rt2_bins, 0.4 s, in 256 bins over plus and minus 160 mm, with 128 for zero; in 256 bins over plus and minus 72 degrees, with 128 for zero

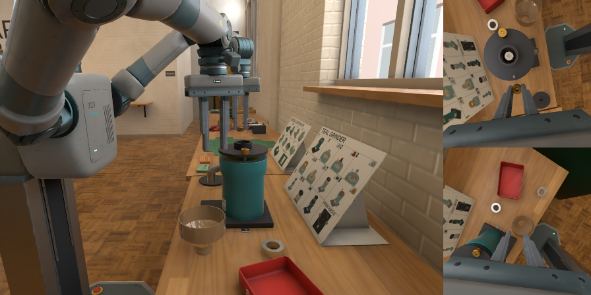R 486 -190 298, 0 -1 -100, -94 -35 1, 34. L 568 101 294, 0 0 -100, -100 9 0, 22. Base. Camera 508 -823 449, -1 97 -24, 100 0 -2

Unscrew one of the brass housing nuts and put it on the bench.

0 167 189 126 128 128 110 188 118 196 117 128 128 101 230 128 128 128
